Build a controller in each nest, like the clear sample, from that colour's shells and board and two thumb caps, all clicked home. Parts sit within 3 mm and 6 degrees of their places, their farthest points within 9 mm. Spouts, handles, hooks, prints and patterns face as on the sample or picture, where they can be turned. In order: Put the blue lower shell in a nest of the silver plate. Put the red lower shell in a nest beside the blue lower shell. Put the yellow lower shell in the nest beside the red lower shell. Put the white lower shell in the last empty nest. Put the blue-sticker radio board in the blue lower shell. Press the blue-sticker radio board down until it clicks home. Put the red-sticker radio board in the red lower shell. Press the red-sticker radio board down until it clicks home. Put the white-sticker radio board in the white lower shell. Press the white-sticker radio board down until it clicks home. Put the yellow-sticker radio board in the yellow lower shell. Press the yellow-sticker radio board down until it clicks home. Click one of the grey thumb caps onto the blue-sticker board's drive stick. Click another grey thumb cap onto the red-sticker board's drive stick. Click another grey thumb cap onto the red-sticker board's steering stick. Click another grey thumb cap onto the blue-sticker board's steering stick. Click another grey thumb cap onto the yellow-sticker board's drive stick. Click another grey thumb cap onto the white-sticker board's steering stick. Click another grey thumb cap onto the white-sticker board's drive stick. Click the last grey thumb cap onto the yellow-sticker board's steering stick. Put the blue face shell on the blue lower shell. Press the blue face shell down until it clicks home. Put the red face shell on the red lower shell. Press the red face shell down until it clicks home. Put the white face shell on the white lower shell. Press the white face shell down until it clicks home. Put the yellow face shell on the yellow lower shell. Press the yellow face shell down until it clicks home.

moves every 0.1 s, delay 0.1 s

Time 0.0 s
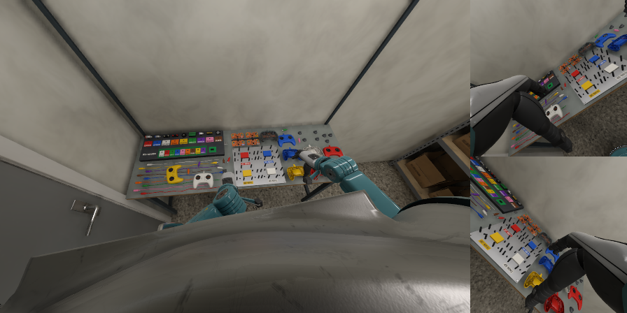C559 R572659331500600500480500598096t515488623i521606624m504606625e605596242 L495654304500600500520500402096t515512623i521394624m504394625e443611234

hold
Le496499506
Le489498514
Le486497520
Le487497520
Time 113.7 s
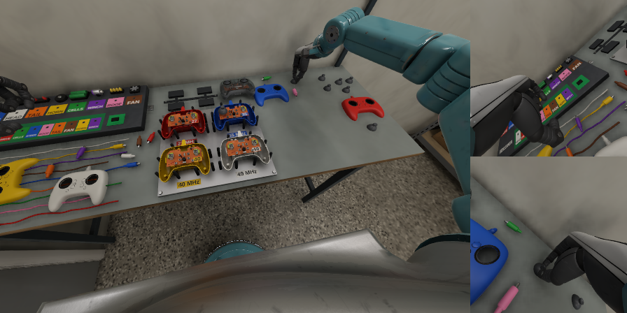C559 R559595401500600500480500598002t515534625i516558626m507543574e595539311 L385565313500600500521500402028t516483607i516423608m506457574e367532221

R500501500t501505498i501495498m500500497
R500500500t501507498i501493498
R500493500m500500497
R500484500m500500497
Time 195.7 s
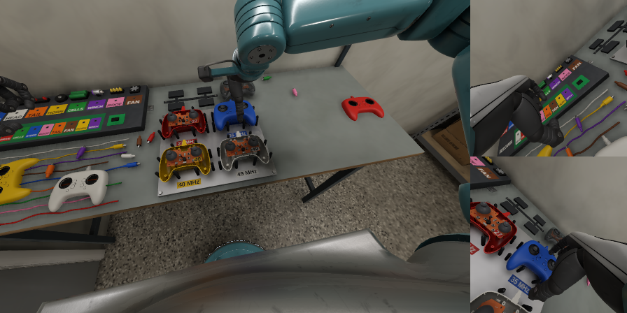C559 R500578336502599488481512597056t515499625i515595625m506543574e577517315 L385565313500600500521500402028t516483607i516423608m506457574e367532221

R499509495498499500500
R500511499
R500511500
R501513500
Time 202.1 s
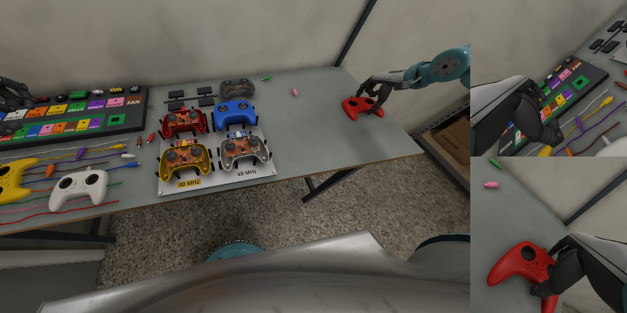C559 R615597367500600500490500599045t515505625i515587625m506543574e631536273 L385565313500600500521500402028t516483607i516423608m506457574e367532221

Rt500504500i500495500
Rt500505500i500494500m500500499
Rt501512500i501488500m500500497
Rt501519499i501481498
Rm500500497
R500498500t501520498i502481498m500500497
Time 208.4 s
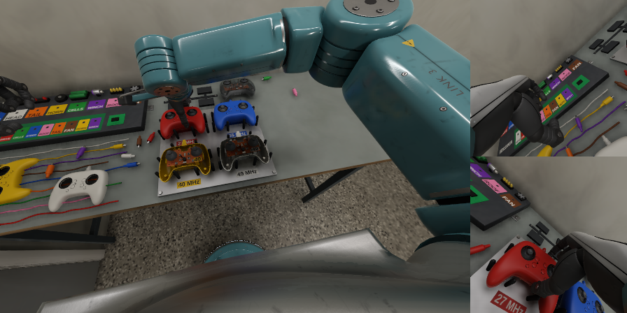C559 R463586339500600500484500599043t516507624i515584625m506544563e540528316 L385565313500600500521500402028t516483607i516423608m506457574e367532221

Rt499498500i500501500
Rt500498500i500502500
Rt500496500i500505500m500500501
Rt500492500i500510500m500499505
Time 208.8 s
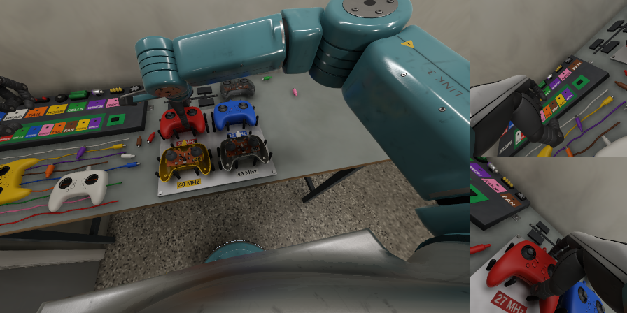C559 R463586339500600500484500599047t515504624i515588625m506544563e540528316 L385565313500600500521500402028t516483607i516423608m506457574e367532221

Rt500495500i500507500m500498507
Rt500497500m500499507
Rm500500506
Rm500501504
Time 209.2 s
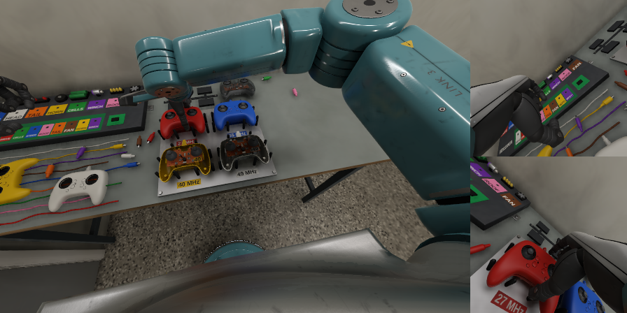C559 R463586339500600500484500599055t515499624i515595625m506543571e540528316 L385565313500600500521500402028t516483607i516423608m506457574e367532221

R500499500
R500496500
R500493500m500500501
R500488500
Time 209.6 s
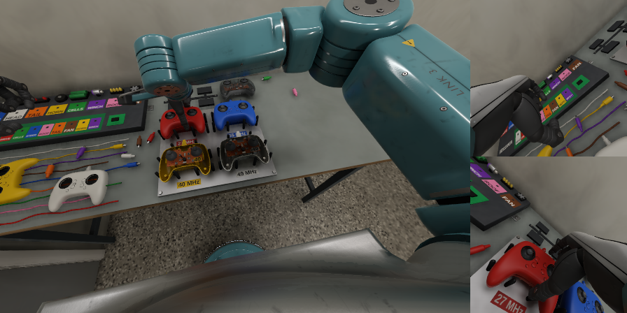C559 R463585339500600500484500599056t515499624i515595625m506544574e540528316 L385565313500600500521500402028t516483607i516423608m506457574e367532221

R500484499499499500500
R499482494497499499500
R499483489495498499500
R498489483494498499500
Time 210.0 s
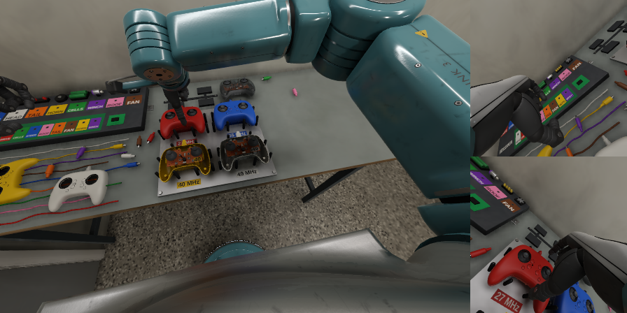C559 R463579337501600497483503599056t515499624i515595625m506543574e541525316 L385565313500600500521500402028t516483607i516423608m506457574e367532221

R498496480494498498500
R498503480495498498500
R498507483495498499500e496500499
R499509490
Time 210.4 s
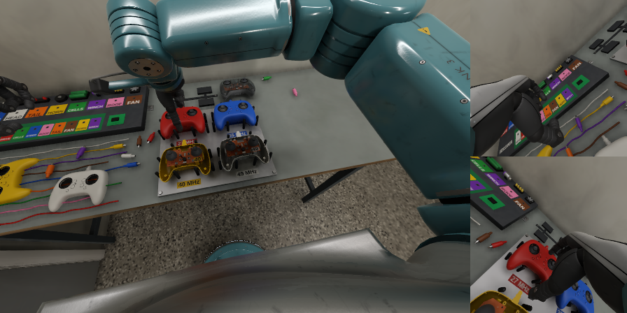C559 R462578328503599488480512597056t515499624i515595625m506543574e539524315 L385565313500600500521500402028t516483607i516423608m506457574e367532221

R500509496498499500500
R500510499
R500510500
R500513500
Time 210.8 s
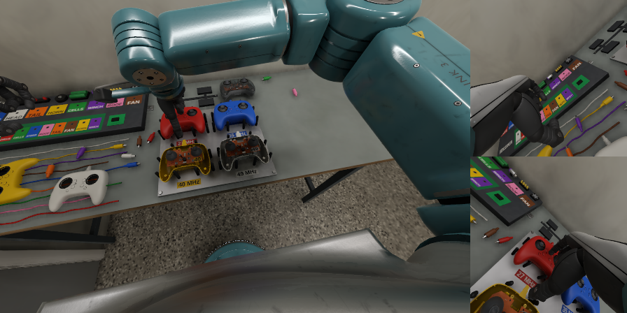C559 R462581327503599488479512597055t515499624i515594625m506543574e539526316 L385565313500600500521500402028t516483607i516423608m506457574e367532222

R500516500499500499500
R501516500i501501500
Ri502502500
R502511500i502503500
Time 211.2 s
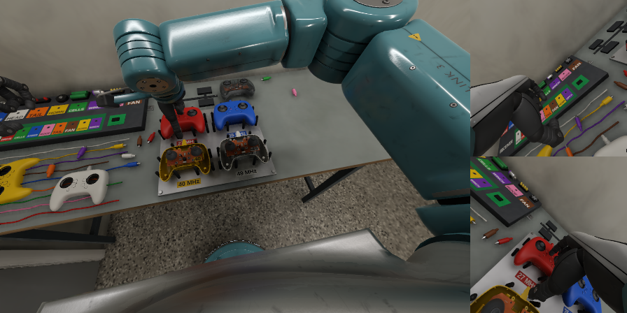C559 R461582328502600491479509597055t515499624i514593625m506543574e539526316 L385566313500600500521500402028t516483607i516423608m506457574e367532222

R502507500
R501502500i502503501
R501497501
R500497501i502503500
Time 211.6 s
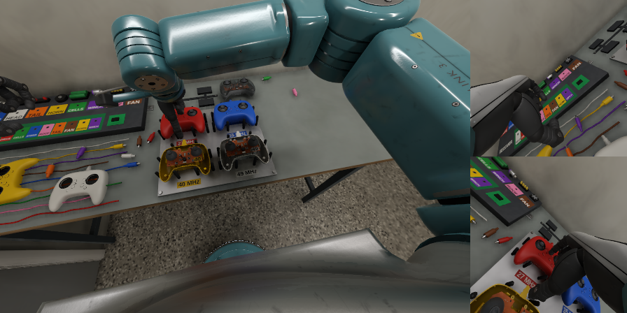C559 R462581327503599489479512597056t515499624i516596626m506543574e539526316 L385565313500600500521500402028t516483607i516423608m506457574e367532221

Ri501500500
R500499499i499499500
hold
Ri499499500
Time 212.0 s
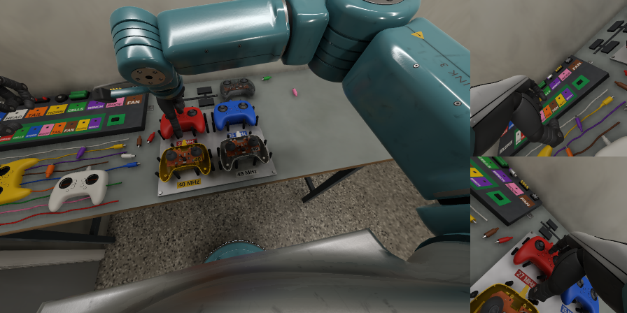C559 R462580327503599487479513597056t515499624i516596626m506543574e539526316 L385565313500600500521500402028t516483607i516423608m506457574e367532221

Lt500501502i499498503
Lt502507511i498491512
Lt501516516i499480516
Lt498524514i501479512
Lt500521506i501484503
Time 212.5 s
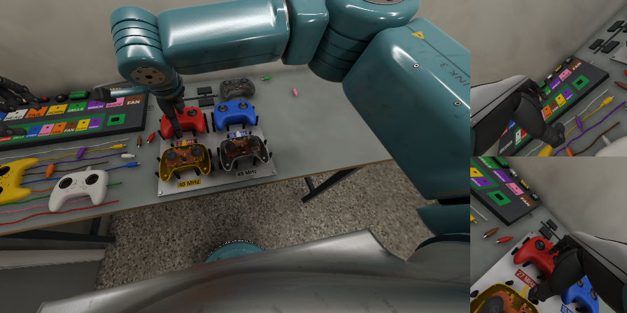C559 R462580327503599487479514597056t515499624i515595626m506543574e539526316 L385565313500600500521500402048t518494620i514407623m506457574e367532221

Lt499513500i501492499
Lt499506499
hold
hold
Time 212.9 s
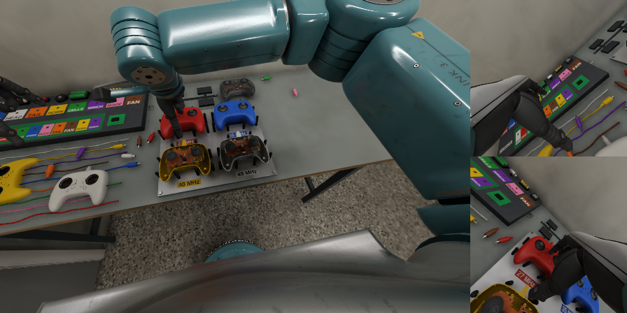C559 R462580327503599487479514597056t515499624i515595626m506543574e539526316 L385565313500600500521500402072t515513623i515395624m506457574e367532221

hold
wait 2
R500499500 L500501499t500497501i500502501
R500492500 L502503494t500493502i500511502
R502483501 L506506486
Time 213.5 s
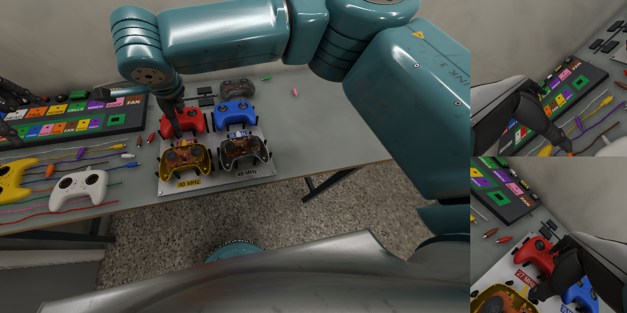C559 R462580327503599487479514597056t515499624i515595626m506543574e539526316 L386566312500600500521500402070t515511623i515395624m506457574e367532221

R512479503 L510511476500499499500t500495501
R525480505501500500500 L513515467t500496500
R539485508e538489505 L515520462500499500500
R548491510502500500500e547491504 L516524462500498500500t500497500
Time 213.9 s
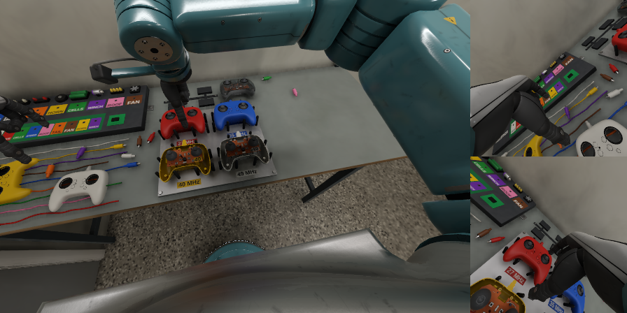C559 R472571329503599488479512597056t515499624i515595626m506543574e549521317 L391572299500600500522500402057t515503625i515406626m506457574e368535208

R552495511 L514529468i500503500
R553497512502500500500 L510532477t500499500i500499500
R553497512 L505528488499499500500t500498500i500502500
R553497511502500500500 L502521495t500500499i500498500
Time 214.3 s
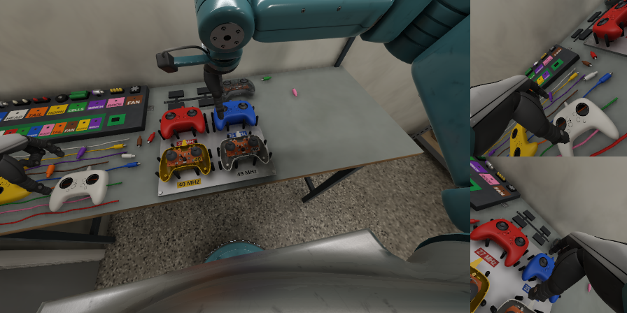C559 R494569335502600491479509597056t515499624i515595626m506543574e572521317 L396585289500600500524500403055t515501625i515406626m506457574e370536199

R553498511502500500500e553500486 L501511499
R553497511502500500500 Lt500501500
R553497511502501500500
R552497511502501500500
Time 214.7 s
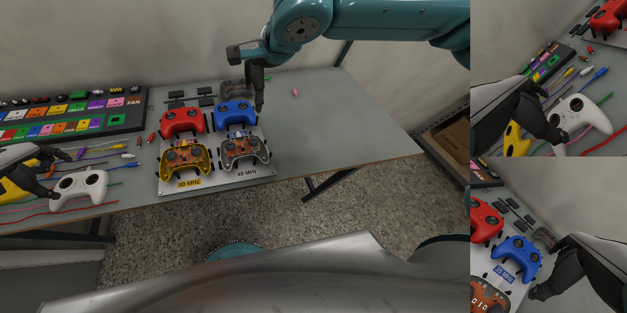C559 R517568340502600495479506598056t515499624i515595626m506543574e595522310 L396587289500600500524500403056t515502624i515405626m506457574e370536199

R552497512502500500500
R553497512502500500500
R553497511502500500500
R552497511502500500500
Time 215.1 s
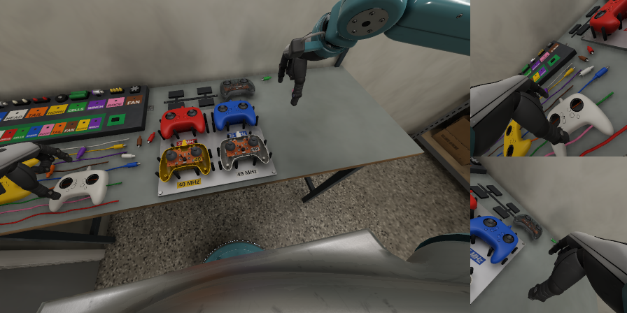C559 R539567345501600498479502598056t515499624i515595626m506543574e613527298 L396587289500600500524500403056t515502625i515405626m506457574e370536199

R550497511e530506467
R546497510501500501500e524503469
R536498507e516503477
R524499505501500500500e509503486 L500501500
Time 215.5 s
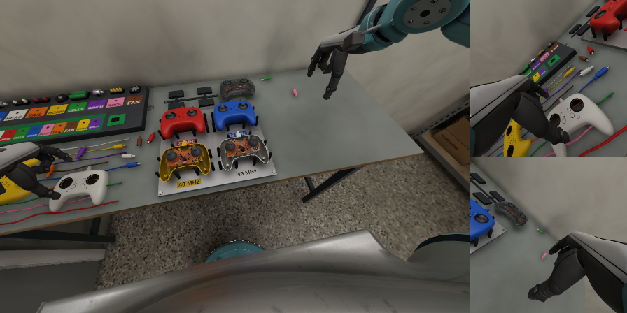C559 R558565349500600499479500598056t515499624i515595626m506543574e624529285 L396587289500600500524500403056t515502625i515405626m506457574e370536199

R512500503e504504494
Re500500499
hold
hold
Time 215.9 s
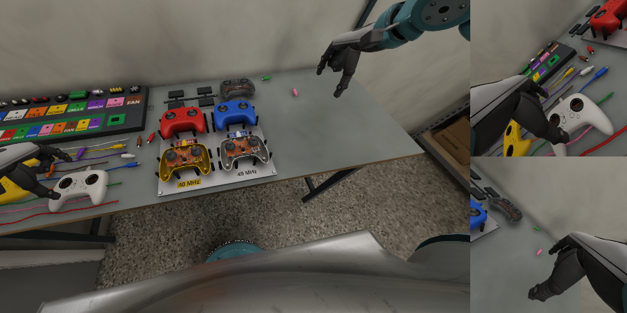C559 R561565350500600500479500598056t515499624i515595626m506543574e625529283 L396588289500600500524500403056t515502625i515405626m506457574e370536199

hold
hold
L499505500501501500500
L499511500
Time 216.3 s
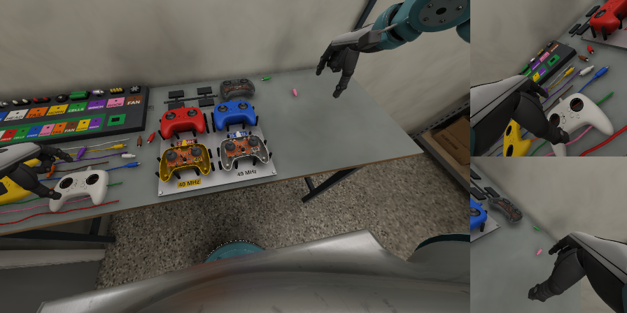C559 R561566350500600500479500598056t515499624i515595626m506543574e625529283 L396589289500600500524500403056t515502625i515405626m506457574e370536199

L499517500501501500500e500504499
L499520499
L499517499
L500512499
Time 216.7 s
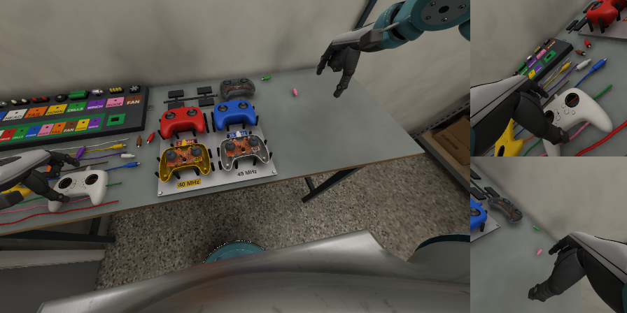C559 R562565350500600500479500598056t515499624i515595626m506543574e625529283 L395595288500600501523501403056t515502625i515405626m506457574e370536198

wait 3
L500500500t500498500i500502500
Lt500496500i500504500
Li500504500
Lt500496500i500504500
Lt500497500i500504500
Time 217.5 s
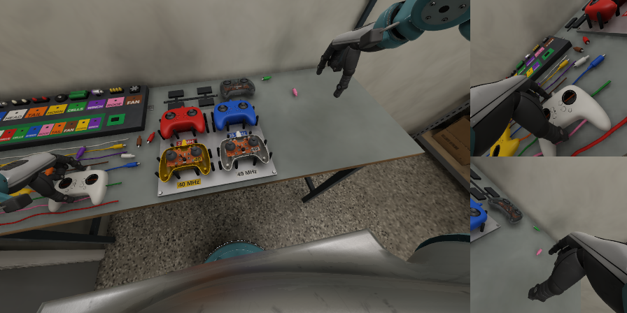C559 R561565350500600500479500598056t515499624i515595626m506543574e625529283 L395597288500600501523501403049t516497625i515409626m506457574e370536199

Lt500497500i500504500
Lt500497500i500504500
Lt500497500i500504500
Lt500497500i500504500
Lt500497500i500504500
Li500503500
Lt500490500i501510500m500500498
Lt500483499i501517499m500500497
Lt500482499i501518498m500500497
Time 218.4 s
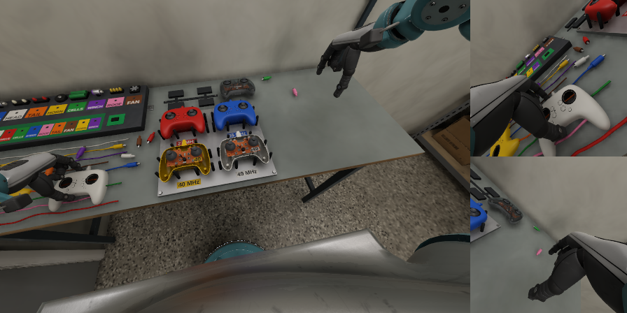C559 R561565350500600500479500598056t515499624i515595626m506543574e625529283 L395597288500600501523501403042t516493625i515416626m506457574e370536199

L500499500t501480498i501519497m500500497
L499493501m500500497
L499484502m500500497
L497472504m500500497
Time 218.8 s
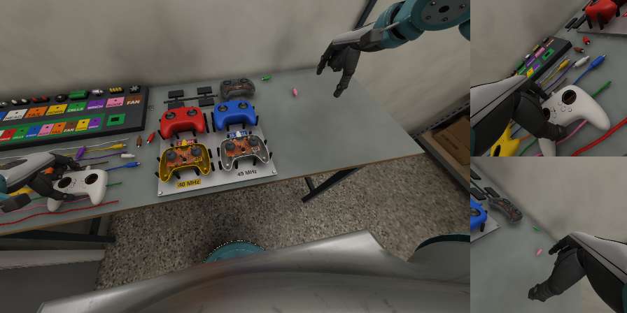C559 R561565350500600500479500598056t515499624i515595626m506543574e625529283 L395596289500600501523501403040t515492625i515417625m506456569e370536198

L496462506
L503462511m500500497
L515467515
L530477521m500500497
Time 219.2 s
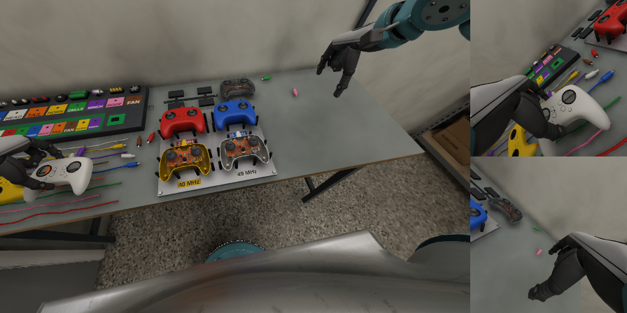C559 R561565350500600500479500598056t515499624i515595626m506543574e625529283 L396580292500600501523501403040t516492624i515417625m506456566e369535204

L541486524
L539493521
L532497515m500499499e500494539
L528499512
